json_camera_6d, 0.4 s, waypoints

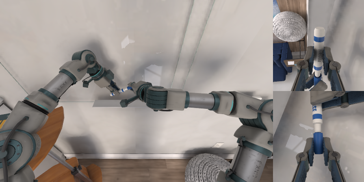R -23 -21 564, -41 -20 89, -42 -82 -38, 15. L -103 0 580, 43 54 72, -8 -78 62, 15. Base. Camera 1591, 0 -75 -66
{"right": {"position": [-0.023, -0.021, 0.564], "rotation": [-0.806, 0.533, -0.257, -0.422, -0.822, -0.381], "gripper": 0.015}, "left": {"position": [-0.103, 0.000, 0.580], "rotation": [-0.898, 0.324, 0.297, -0.075, -0.779, 0.622], "gripper": 0.015}, "base": [0.000, 0.000, 0.000]}

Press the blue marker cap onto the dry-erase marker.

{"right": {"position": [-0.038, -0.016, 0.569], "rotation": [-0.800, 0.545, -0.252, -0.432, -0.814, -0.388], "gripper": 0.000}, "left": {"position": [-0.092, -0.004, 0.577], "rotation": [-0.898, 0.324, 0.297, -0.075, -0.779, 0.622], "gripper": 0.001}, "base": [0.000, 0.000, 0.000]}
